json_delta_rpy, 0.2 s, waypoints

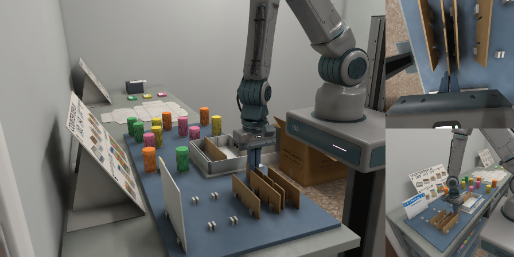R 404 59 58, -1 0 -100, 100 -3 -1, 2. Camera 827 777 467, -30 -90 -32, -94 34 -5

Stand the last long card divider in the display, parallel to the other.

{"arm": {"position": {"x": 0.0, "y": -0.6, "z": 10.0}, "grip": 0.00}}
